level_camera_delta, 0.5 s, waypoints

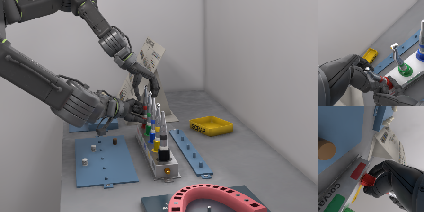R -51 458 1610, 91 42 4, -5 0 100, 23, tips 13 22 104, 20 59 106, 5 56 106, -9 35 47, -18 35 43. L -54 380 1611, -1 100 0, -98 -1 -18, 29, tips 13 -19 104, 18 -60 106, 4 -60 105, -11 -60 102, -23 -62 92. Base. Camera 514, -1 25 97, 100 3 0

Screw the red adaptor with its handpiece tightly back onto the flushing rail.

R498500499499531500485t502520494i499487496m499489495r501499501l501499501 L500500500501368500489t500495500i500507500m500505500r500506500l500504500 B500500500
